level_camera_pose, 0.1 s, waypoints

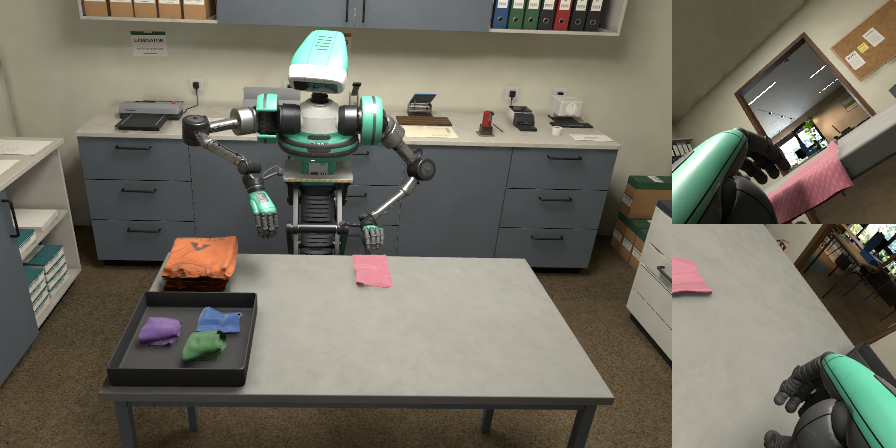R -196 864 1700, 0 100 -1, 52 -1 -86, 26, tips 15 27 124, 21 67 125, 4 68 125, -13 68 122, -27 70 110. L 155 1011 1851, 4 53 -84, -4 85 53, 53, tips 15 -13 124, 21 -81 125, 4 -81 126, -12 -81 122, -28 -83 109. Base. Camera 1012, 1 44 90, 100 -3 0
R451716675500600499552499414026t500500500i500500500m500500500r500500500l500500500 L539753713504553416496585553053t500500500i500500500m500500500r500500500l500500500 B500500500

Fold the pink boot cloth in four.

Rm500499500 L539753711505542410498591542049t500497500i500502500m500501500r500503500l500503500
